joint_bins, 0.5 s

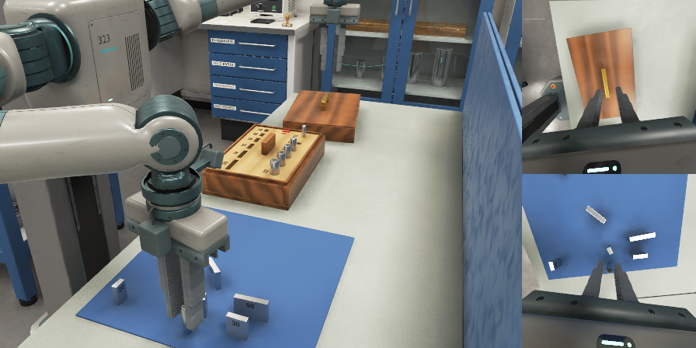R joints 93 73 -93 106 -89 90 -41, 532 -483 37, 0 0 -100, 96 -28 0, 25. L joints 112 65 -97 109 -77 99 -39, 531 402 164, 0 0 -100, 99 11 0, 32. Torso joints 637. Base. Camera 788 -891 484, -30 84 -45, 94 34 0

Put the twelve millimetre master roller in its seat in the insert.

128 128 128 129 127 129 129 0 128 128 128 128 128 128 128 63 128 128 128 128
